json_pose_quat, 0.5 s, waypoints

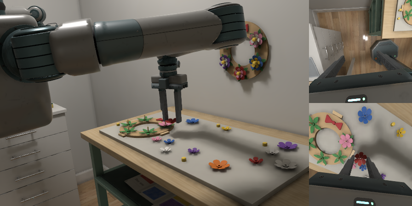R 552 -138 85, 0 0 -100, 22 -98 0, 47. L 352 474 274, 0 0 -100, 0 -100 0, 128. Base. Camera -174 -881 401, 64 73 -23, 74 -67 -9
{"right": {"position": [0.552, -0.138, 0.085], "rotation": [0.000, -0.994, -0.112, -0.001], "gripper": 0.047}, "left": {"position": [0.352, 0.474, 0.274], "rotation": [0.001, 1.000, 0.000, -0.001], "gripper": 0.128}, "base": [0.000, 0.000, 0.000]}

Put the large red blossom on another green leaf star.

{"right": {"position": [0.478, 0.016, 0.085], "rotation": [-0.001, -0.994, -0.111, 0.000], "gripper": 0.042}, "left": {"position": [0.353, 0.475, 0.274]}}
